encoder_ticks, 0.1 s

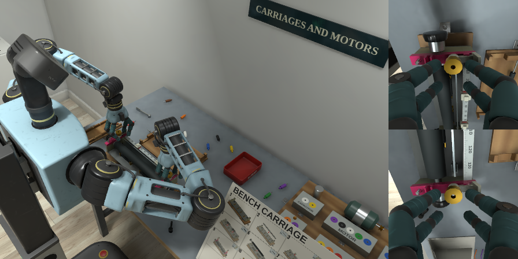R joints 64 53 -71 129 -105 103 -104, 359 -177 112, 0 -9 -100, 100 -5 0, 33, tips 19 -25 131, 19 24 131, -19 24 131, -19 -24 131. L joints 101 53 -109 129 -90 73 72, 359 140 111, -1 -9 -100, 100 -5 0, 32, tips 19 24 131, 19 -25 131, -19 -24 131, -19 24 131. Torso joints 701. Base. Camera -158 -775 1039, 54 52 -66, 71 -71 3
2778,2650,1240,3520,857,3218,862,33,19,-25,131,19,24,131,-19,24,131,-19,-24,131,3202,2652,802,3519,1029,2878,2866,32,19,24,131,19,-25,131,-19,-24,131,-19,24,131,701,0,0,2048

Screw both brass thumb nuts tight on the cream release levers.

2803,2657,1215,3522,838,3185,462,32,19,-24,131,19,24,131,-19,24,131,-19,-23,131,3199,2653,806,3519,993,2879,3274,32,19,25,131,19,-24,131,-19,-23,130,-19,24,131,702,0,0,2048
